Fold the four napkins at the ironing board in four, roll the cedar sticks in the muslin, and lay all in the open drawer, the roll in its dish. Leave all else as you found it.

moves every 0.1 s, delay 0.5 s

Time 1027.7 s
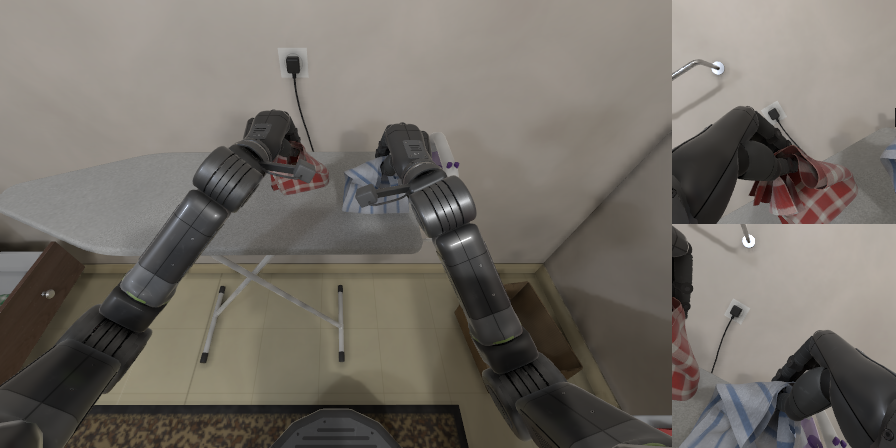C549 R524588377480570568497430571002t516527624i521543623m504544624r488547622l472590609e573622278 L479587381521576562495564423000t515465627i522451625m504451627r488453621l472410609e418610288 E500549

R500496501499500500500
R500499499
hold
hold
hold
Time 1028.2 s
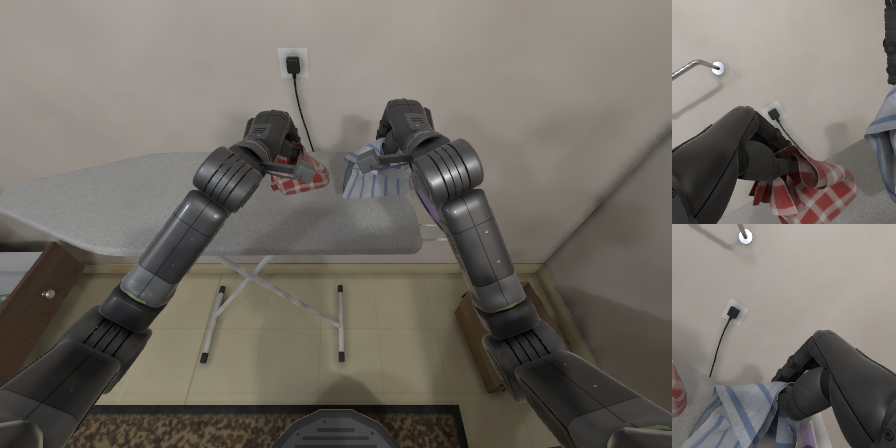C549 R524581381480574564496434575002t516527624i521543623m504544624r488547622l472590609e572615287 L479587381521576562495564423000t515465627i522451625m504451627r488453621l472410609e418610288 E500549

hold
hold
R500500498
hold
hold
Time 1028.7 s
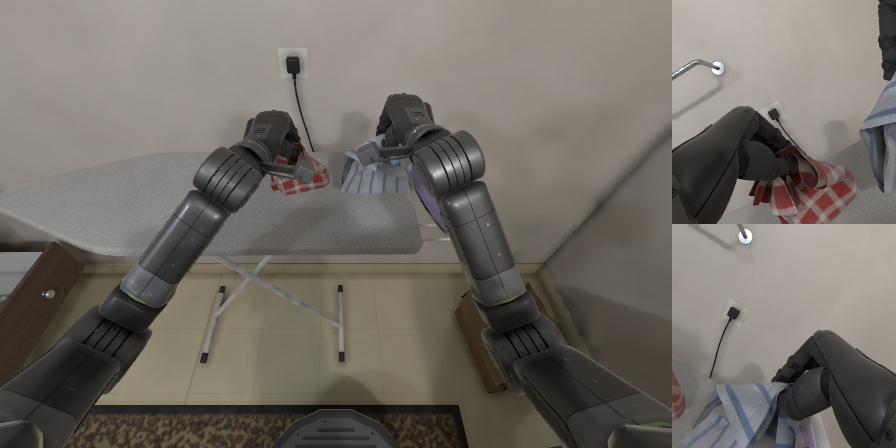C549 R524580382480575563496435576002t516527624i521543623m504544624r488547622l472590609e572614289 L479587381521576562495564423000t515465627i522451625m504451627r488453621l472410609e418610288 E500549

hold
hold
hold
hold
hold
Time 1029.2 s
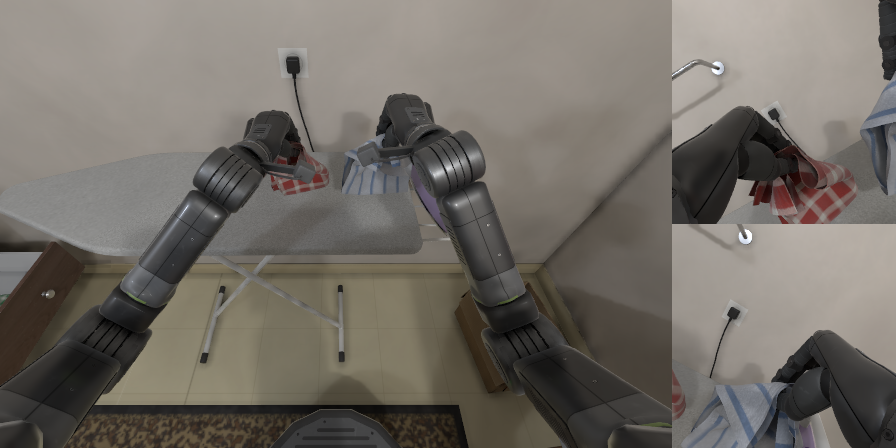C549 R524579382480575563496435576002t516527624i521543623m504544624r488547622l472590609e572614289 L479587381521576562495564423000t515465627i522451625m504451627r488453621l472410609e418610288 E500549

hold
hold
hold
hold
hold
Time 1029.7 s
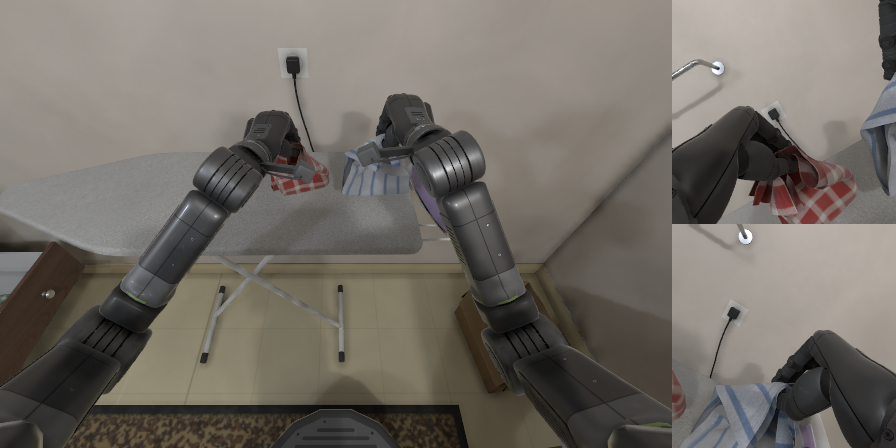C549 R524580382480575563496435576002t516527624i521543623m504544624r488547622l472590609e572614289 L479587381521576562495564423000t515465627i522451625m504451627r488453621l472410609e418610288 E500549

hold
hold
hold
hold
B500503500
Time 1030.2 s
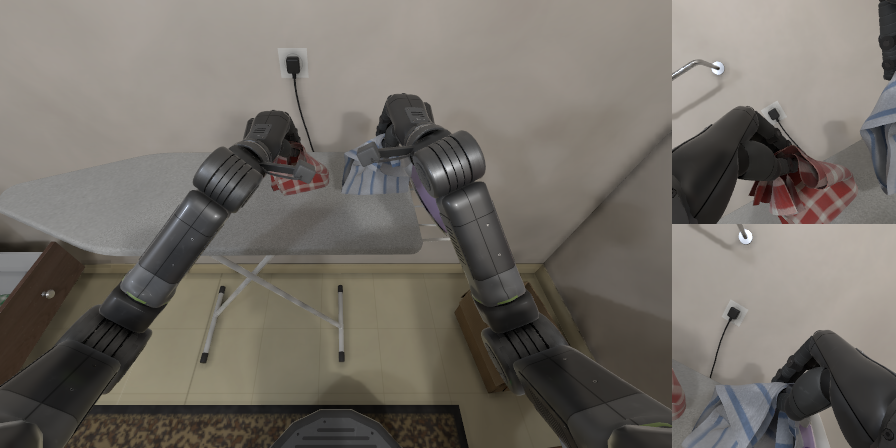C549 R524580382480575563496435576002t516527624i521543623m504544624r488547622l472590609e572614289 L479587381521576562495564423000t515465627i522451625m504451627r488453621l472410609e418610288 E500549

B500510501
B499520502
B499528503
B498536504
B498542505
B497549505
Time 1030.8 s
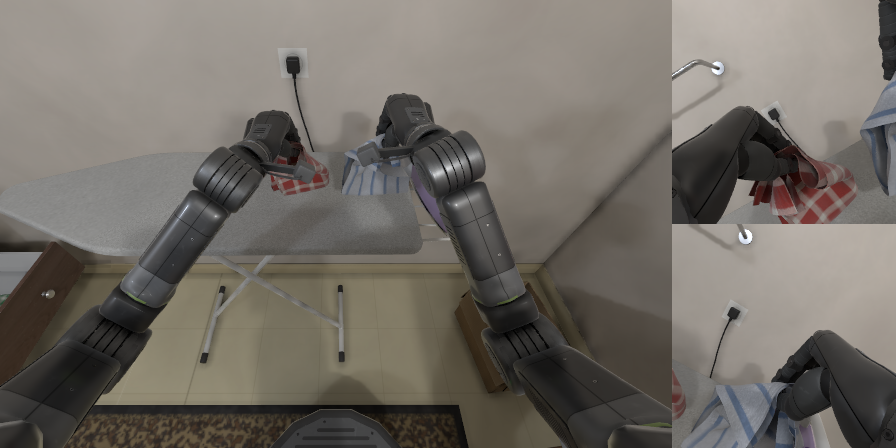C549 R524580382480575563496435576002t516527624i521543623m504544624r488547622l472590609e572614289 L479587381521576562495564423000t515465627i522451625m504451627r488453621l472410609e418610288 E500549

B498555505
B497559506
B497563507
B497565507
B497568507
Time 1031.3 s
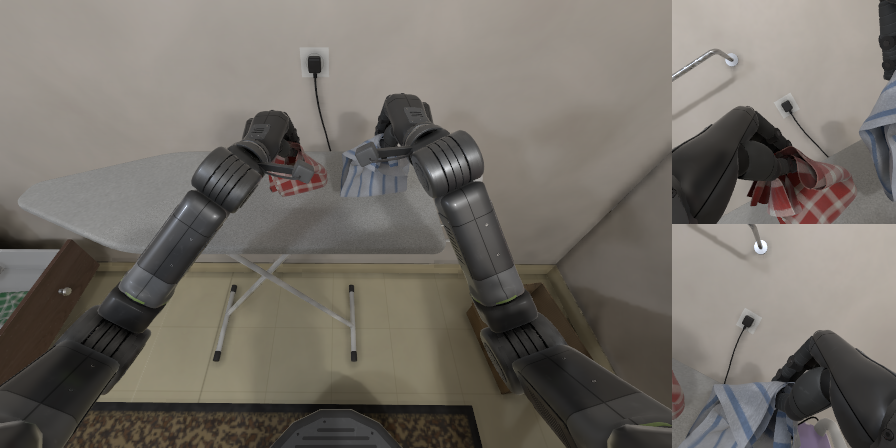C549 R523580382480575563496435576002t516527624i521543623m504544624r488547622l472590609e571614289 L479587381521576562495564423000t515465627i522451625m504451627r488453621l472410609e417610287 E500549

B497569507
B496569507
B497568506
B497566506
B497563506
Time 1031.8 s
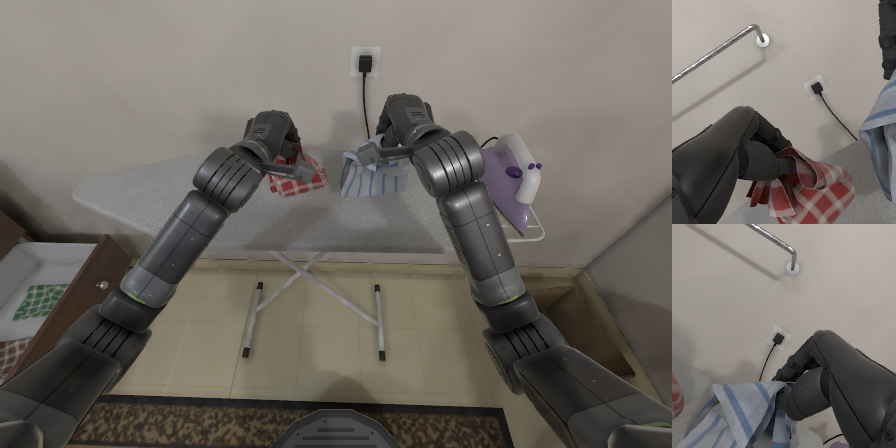C549 R524579382480575563496435576002t516527624i521543623m504544624r488547622l472590609e572614289 L479587381521576562495564423000t515465627i522451625m504451627r488453621l472410609e418610288 E500549

B497558506
B497554506
B498548505
R503501499 B498542505
B499535504
